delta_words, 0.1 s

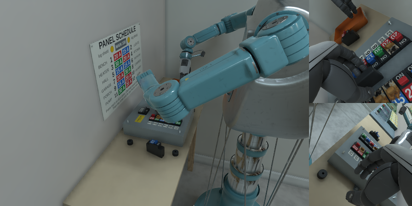R 148 501 1021, 0 100 0, -35 0 -94, 37, tips 15 21 124, 24 72 125, 6 73 125. L 9 543 855, 0 100 0, -34 0 -94, 33, tips 15 -23 124, 24 -71 126, 6 -71 125. Base. Camera 631, -2 51 86, 100 3 0

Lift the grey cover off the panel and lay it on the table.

R right 0 open 1t500499500i500500500m500500500 L left 1 tipaway 0 open 1t500500500i500500500m500500500 B500500500
